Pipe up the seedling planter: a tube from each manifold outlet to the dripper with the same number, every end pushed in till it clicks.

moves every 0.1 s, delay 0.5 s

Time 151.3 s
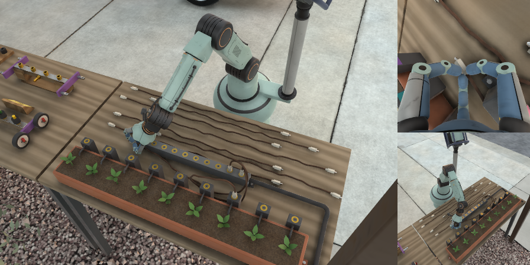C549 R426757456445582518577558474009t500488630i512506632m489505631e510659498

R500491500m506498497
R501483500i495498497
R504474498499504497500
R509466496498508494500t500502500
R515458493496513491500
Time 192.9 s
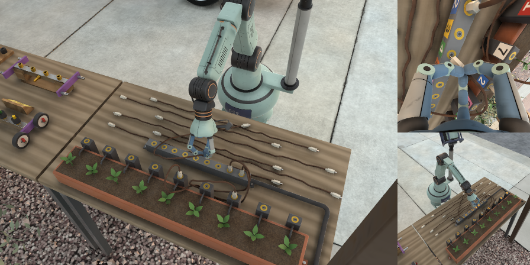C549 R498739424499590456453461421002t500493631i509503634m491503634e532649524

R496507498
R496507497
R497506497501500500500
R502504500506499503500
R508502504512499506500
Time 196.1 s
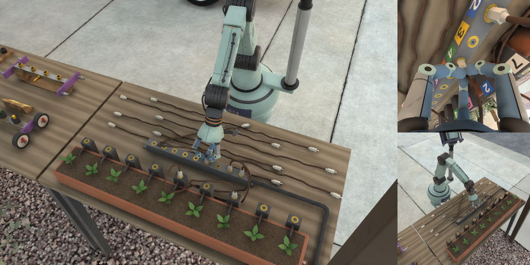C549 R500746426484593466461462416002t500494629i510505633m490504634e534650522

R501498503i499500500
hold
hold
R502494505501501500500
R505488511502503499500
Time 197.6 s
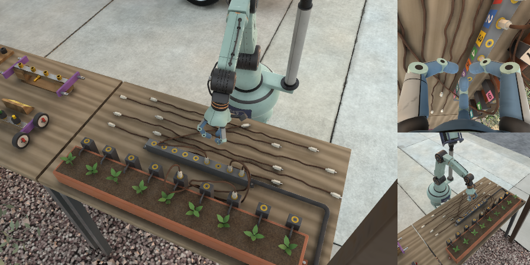C549 R509735443490599487439484422023t500481633i516510632m483510632e537646530

R518507533509517485500
R517510531508518484500
R516517528507518484500
R515523523506517484500
R512526514504515486500
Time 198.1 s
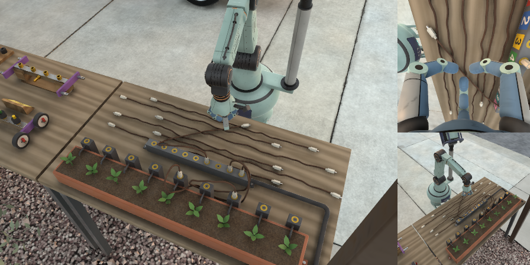C549 R520733461514599508417516447023t500481633i516510632m483510632e538645534

R508524505503511489500
R505521502502507493500
R503516501501504497500
R502508501
R501502500
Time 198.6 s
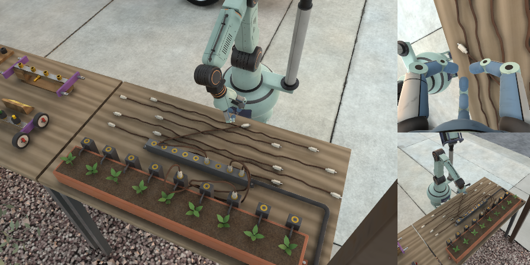C549 R531741476546588510414547480023t500481633i516510632m483510632e538644537

hold
hold
R503504500499499500500
R508509500
R511513500500498499500
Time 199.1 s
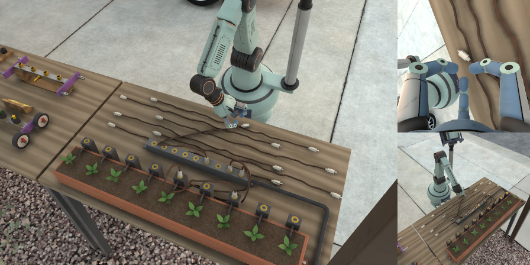C549 R534750478557582506418557492023t500481633i516510632m483510632e534646532

R512515500500497499500
R512515500
R510514501
R505510501
R501507500
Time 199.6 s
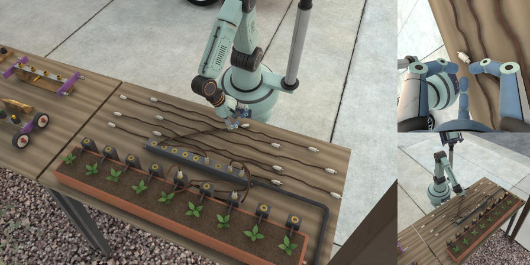C549 R536752478557582506418557491023t500481633i516510632m483510632e534646532

R500504500
hold
hold
Rt500505500i496497500m504498500
hold
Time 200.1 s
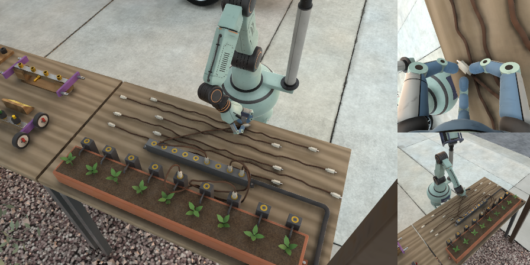C549 R541759478557582508419558489023t500481633i516510632m483510632e533648528

Ri496497500m504498500
Rt500504500i496498500m504497500
Rt500504500i496498500m504497500
Rt500504500i496498500m504497500
Rt500504500i495498500m504498500
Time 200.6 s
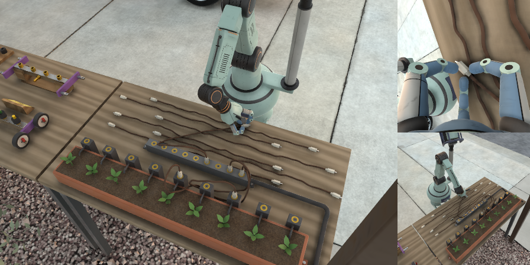C549 R541760478557582508419558489021t500482633i516509633m484510632e533648528

Rt500505500i500500499m500500499
Rt500505500i500501499
Rt500501500i498499499m503500499
R500500501t500500499i495498498m505498498
R502501505t500501498i495497497
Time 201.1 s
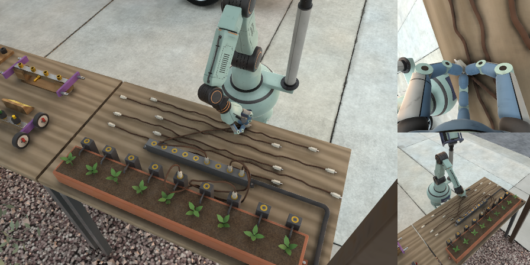C549 R541760478557582508419558489008t500489633i510506633m489506633e533648528

R506501510i495498497m505498497
R507500512t500501499i497499499m502499499
R506500511m502499499
R504500506
Ri498499499
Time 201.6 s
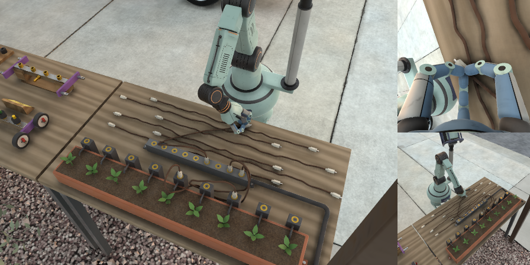C549 R541760478557582508419558489003t500493633i509505633m490505633e533648528

hold
hold
R500501500500499501500t500500499i499500499m501500499
R500500500t500495500i503502500m497502500
R500494500t500490501i508505501m493504501
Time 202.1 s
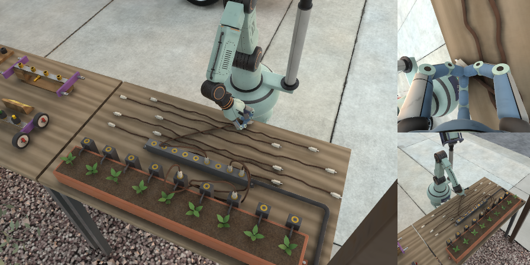C549 R544760483557582508419558489000t500493632i507504632m492504632e535646531

R498488500t500489501i509505501m492505501
R493485499i507504501
R489484498t500497500
R487488498m498501500
R489493498
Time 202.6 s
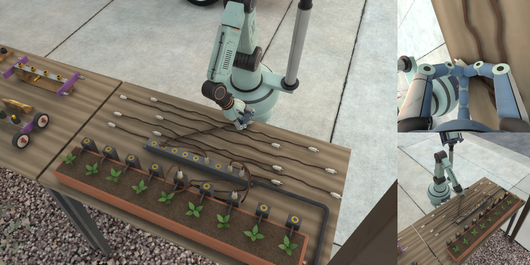C549 R544760483556582508419557488002t500492632i507504631m492505632e535646532

R493496498
hold
hold
R504505500500499500500
R508510500500498500500
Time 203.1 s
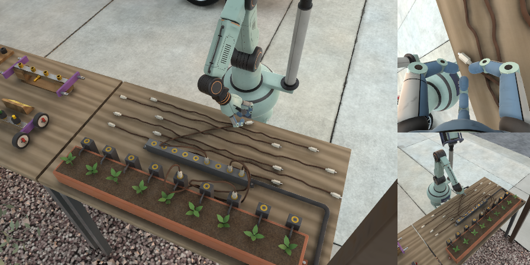C549 R540753482556582508419557488021t500481633i516509633m484509633e536645535

R512514499500497500500
R513516499500496500500
R512515500500497500500
R509513501
R504511501
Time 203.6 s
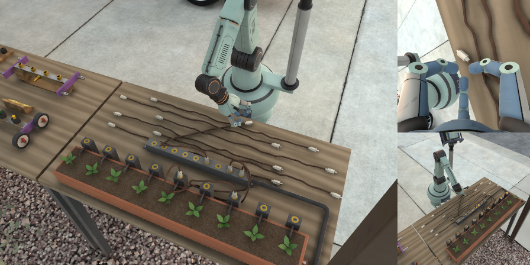C549 R539753482556582508419557487022t500481633i516509633m483510632e536645534

R501507500500500500500
R501505500
Ri501503502
Ri501504503
hold
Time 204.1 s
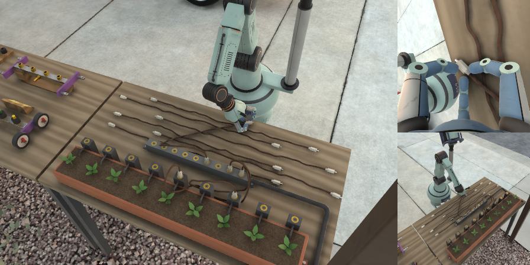C549 R545761482556582512420557484022t500481633i516509632m483510632e535647529

hold
Ri502505504m501502501
Ri502506504
Rt500500501
Ri502506504
Ri502507504
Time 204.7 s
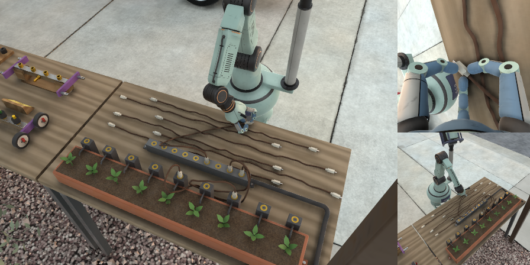C549 R545762482555582511419557483021t500481632i516507631m483509632e534647529

hold
Ri503507504
Ri497502502m505499500
Ri496500501m505498500
Ri496499501m505498500
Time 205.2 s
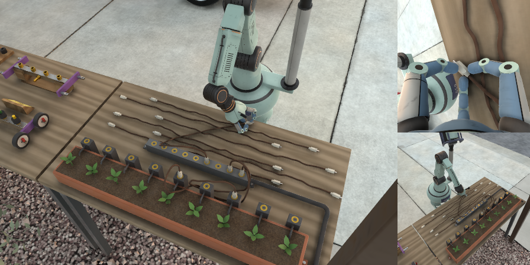C549 R545762482555582511419557483021t500481633i516508632m483509633e534647529

Ri496499501m505497500
Ri496499501m505497500
Ri495499501m500500499
Rt500503498i496500498m504498497
Rt500506497i494499496m506497495
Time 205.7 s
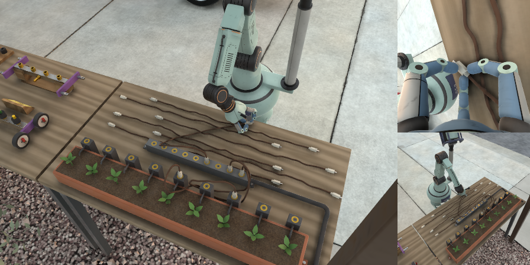C549 R545762481555582511419557483018t500481633i514507632m487508633e535647529

R502503502
R501500501t500504499i495500498m506497497
R501497501
R501492501
R500488500t500503499i494498497m506498496
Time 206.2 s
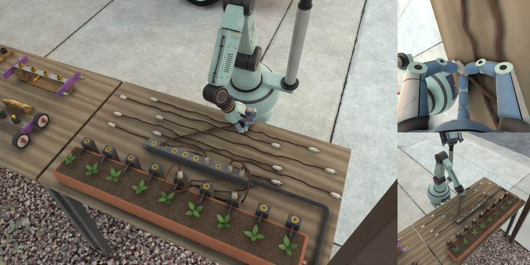C549 R545762481556582511419557483015t500481632i512504632m488506633e534647529

R500485499
R500485500
R500491500i494498497
hold
Rm506498497
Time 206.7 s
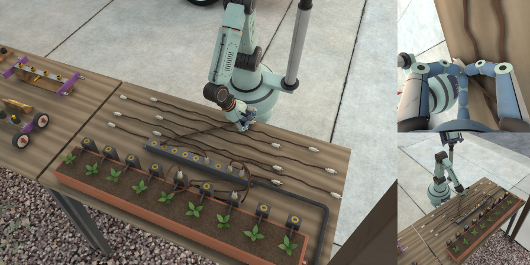C549 R545760482556582512420557483009t500485631i510505632m490504632e535647530

hold
Rm507498496
Ri493498496
R500498500t500501500
R500491500500499500500
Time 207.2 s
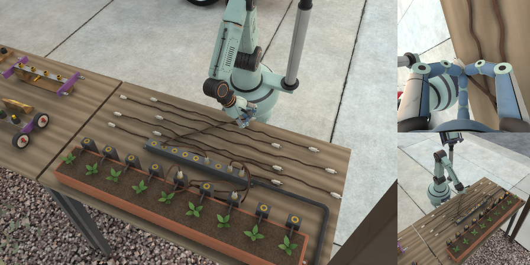C549 R545755482556582512420557484007t500487630i510504632m490504632e537645533

R499483499500498502500i494498496
R499473497499496505500
R499465496498494507500
R499455494496492510500m506498496
R498447492495490512500
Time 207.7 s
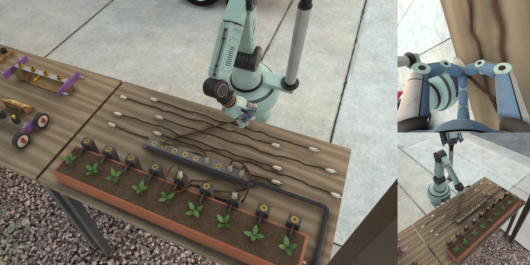C549 R545754482556582512420557483007t500487630i510504632m490504633e537645533

R498443492495489513500m507498496
R498441491494488514500t500502500i493497496m507497496
R497440490493487514500i492497495m508497495
R496441490492488514500t500503499
R493440487491488514500i491496494m509496494
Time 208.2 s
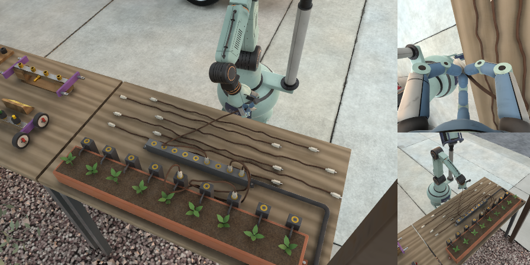C549 R544735480543589514415545472007t500487630i510504632m490504633e541642544

R489444485491488513500
R483447480490487513500
R478451476489488514500t500501501
R472457472488489513500
R467463469488489512500t500501501i491498495m510498494
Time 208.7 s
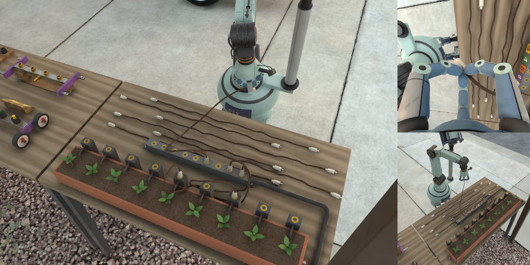C549 R541702474514599508415516449007t500487630i510504633m490504633e542641555

R462470466488490512500
R459476465488492511500
R457482463488493510500i491497494
R454487462488493509500
R452492462489494508500
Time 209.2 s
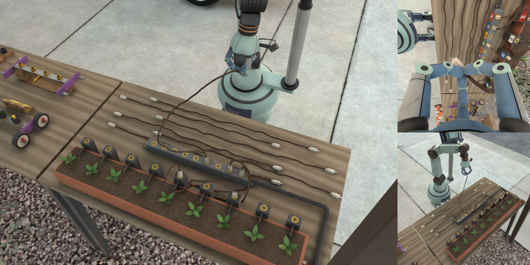C549 R528675462489599488429484432003t500491629i509503632m491502633e541641552

R451496462490495507500
R449502464490496506500
R448507466491498505500
R447513470492499503500
R446521473494500502500
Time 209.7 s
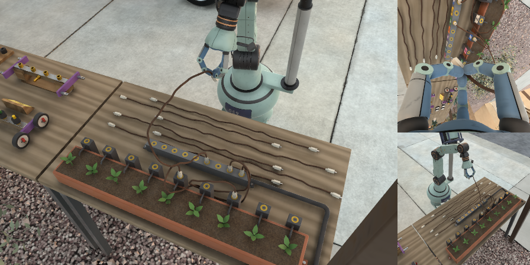C549 R504663443474590466444457429003t500491629i509502633m491502633e541643542

R447529479496502500500
R451536485498504497500t500501500
R454543491500505495500
R458546496502506494500
R462547500502508492500t500499501i493499496m508499495
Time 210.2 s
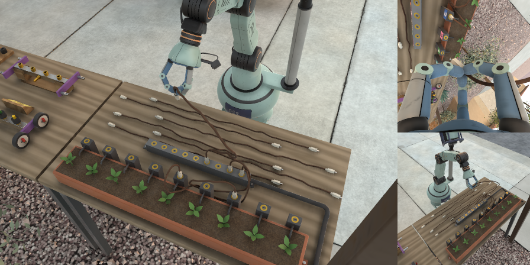C549 R476665426469582451452442434003t500491629i509502633m491502633e533648528

R464549502502509491500
R465550503503508492500
R467550503502507492500t500500501
R472544502501507493500
R476540501501506494500
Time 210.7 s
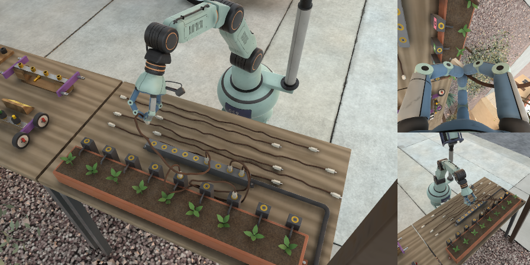C549 R450686421472584454442447439003t500491629i509502633m491502633e520656517

R482535499501504496500
R489530498
R494522498
R497516498
R499509499
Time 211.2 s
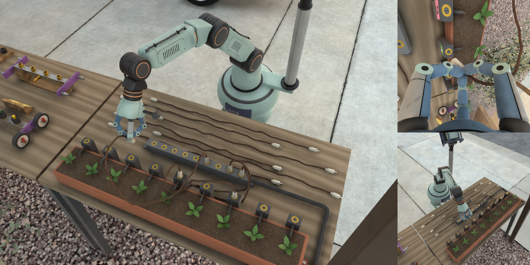C549 R433713423479589460426459447003t500491629i509502633m491502633e507666511

hold
hold
hold
hold
hold
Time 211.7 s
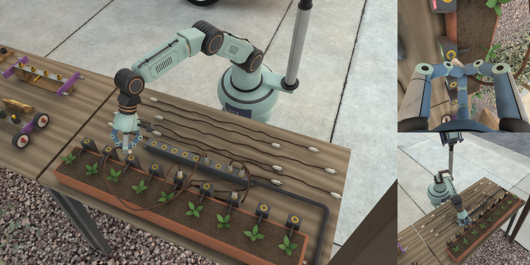C549 R428726423481590461424461448003t500491630i509502633m491502633e502672508

hold
R500504500494500498500
R500507501490500497500
R498507502493501498500i492498496m509498495
R497507500497500499500
R496507498i492498495
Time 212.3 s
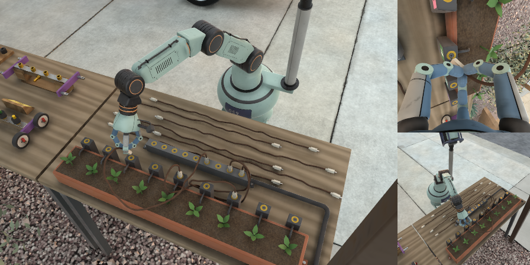C549 R428726423481590461424461448003t500491630i509502633m491502633e502672508

R497506499501500500500t500501500
R501504500505500503500
R505502500509499505500
R507501500511499506500i491498494m510497494
R507503501512499506500t500501500i490497494m511496493
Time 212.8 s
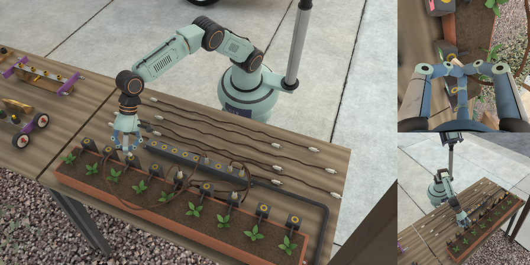C549 R428729423483586452423458452003t500491630i509502633m491502634e503670511

R508503501512499506500t500502499i489496493m511495492
R507504501510500505500i488495492m512495491
R504504500t500502499m512495492
hold
R500500500500500500500
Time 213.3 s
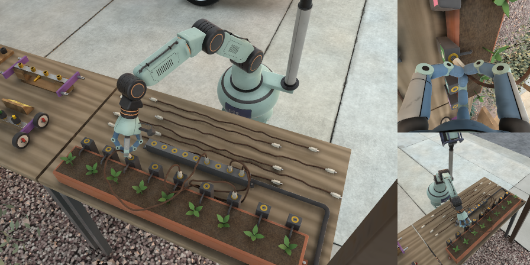C549 R428730423478590462425459447003t500492630i509503633m491503634e503671508

R500500500
hold
hold
hold
hold
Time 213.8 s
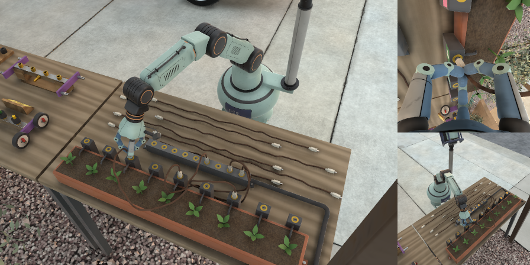C549 R430730423472592473428461442002t500492630i510503633m491503634e505672505

R501503500502499500500
R502505501503499501500
hold
R501505500502500500500
hold
hold
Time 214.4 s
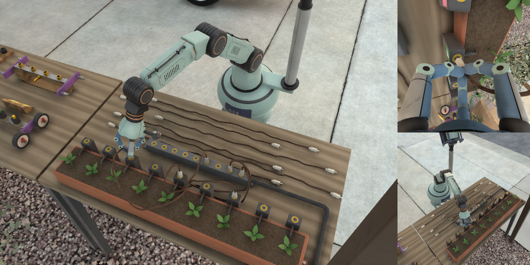C549 R430730423472592473429461442002t500492630i510503634m491502634e505672505

hold
hold
hold
hold
R500507501t500505497i484493489m516493488
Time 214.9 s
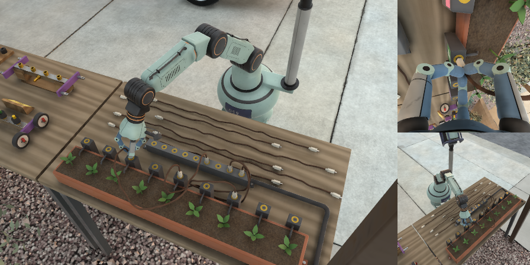C549 R431730423471593476430462440002t500492630i510503634m491503634e506673504

R500509501t500507496i482492486m519492485
R500510501t500507495
R500512500i481491485
R500513500
R500514500
R500513501
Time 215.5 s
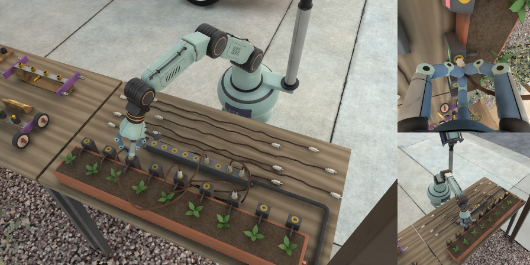C549 R431730423471592476430462440002t500492630i510503634m491503634e506673505

R499515500
R499516500
R499517500
hold
hold
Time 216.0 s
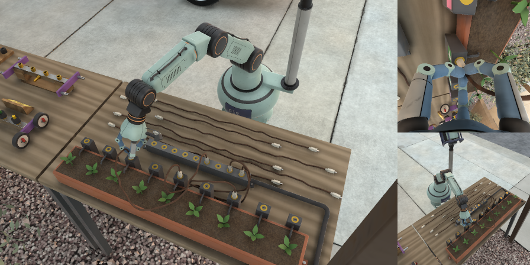C549 R431732423471592475430462440002t500493629i510504634m490503634e506672505

hold
hold
R498509499t500505498
R498502499t500501500i486493489m515493489
R498499500t500494502i497500495m504500495
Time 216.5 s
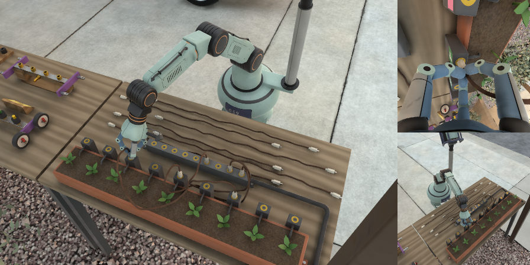C549 R432732424470592475430461440002t500494628i510504633m490504633e506672505

R499497500t500488504i505505499m495505499
R500496501t500488504i507507499m493507499
R502494502i507507500m492508500
R503496503t500497501m495504501
R504497504i501501500m498501500
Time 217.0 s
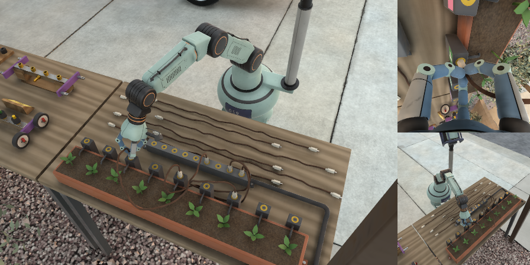C549 R431732424471593476430462440002t500494628i510504634m490504634e506673505

hold
R501499501
hold
hold
R503492503
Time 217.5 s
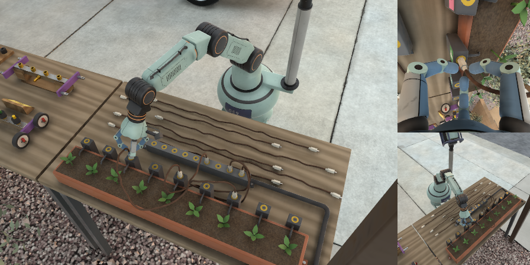C549 R432730424471593476429463440023t500481633i517510632m484510632e506672505

R506483506
R511474508501502499500
R516470510502503497500
R530472512503506496500
R544478513505508494500
R553488511506510493500
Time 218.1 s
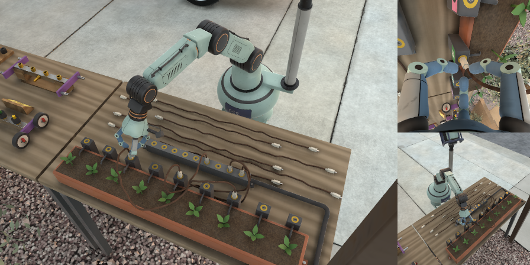C549 R433729425471593476429463440023t500481633i517510632m483510632e508670506

R558496510506511492500
R559501510505511491500
R559503510505511491500
R559504509505511490500
R560504509505511490500
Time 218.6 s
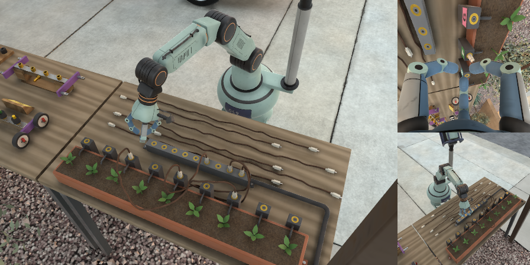C549 R447715431475595482423470445023t500481633i517510632m483510632e515662511

R559504509505511490500
R560504509504511490500
R558505509503511490500
R559506510503511489500
R559507509503511489500
